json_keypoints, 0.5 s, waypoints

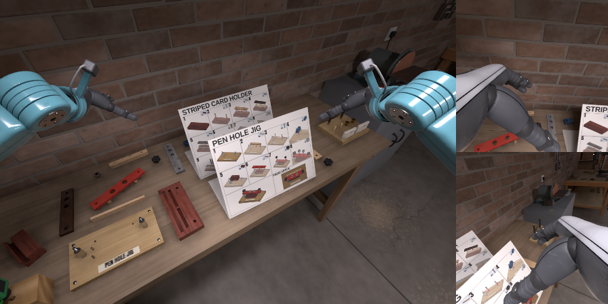R 560 -281 1264, 54 45 -71, 64 -77 0, 96, tips 15 -12 123, 21 106 124, 4 106 125. L 559 281 1263, 54 -45 -71, -64 -77 0, 96, tips 15 12 123, 21 -106 124, 4 -106 125. Base. Head 0 45. Camera 103 -1 1557, 71 0 -70, 0 -100 0
{"right": {"points": [494.3, -335.6, 1348.7, 522.4, -236.5, 1264.1, 596.6, -325.7, 1263.8], "thumb": [15.0, -12.1, 123.1], "index": [21.2, 105.7, 124.2], "middle": [4.0, 106.4, 125.3]}, "left": {"points": [494.2, 335.2, 1348.4, 521.7, 236.8, 1262.8, 596.3, 325.7, 1263.2], "thumb": [15.1, 12.0, 123.1], "index": [21.2, -105.7, 124.2], "middle": [4.1, -106.2, 125.3]}, "base": [0.0, 0.0, 0.000], "head": [0.001, 0.781]}

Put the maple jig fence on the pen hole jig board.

{"right": {"points": [494.5, -334.6, 1349.1, 522.6, -235.6, 1264.3, 596.7, -324.8, 1264.1], "thumb": [15.0, -12.0, 123.1], "index": [21.2, 105.6, 124.3], "middle": [4.0, 106.3, 125.3]}, "left": {"points": [494.7, 336.5, 1347.9, 522.2, 238.1, 1262.4, 596.8, 326.9, 1262.7], "thumb": [15.1, 11.9, 123.1], "index": [21.2, -105.6, 124.3], "middle": [4.1, -106.1, 125.3]}, "base": [12.8, 60.3, -0.250]}
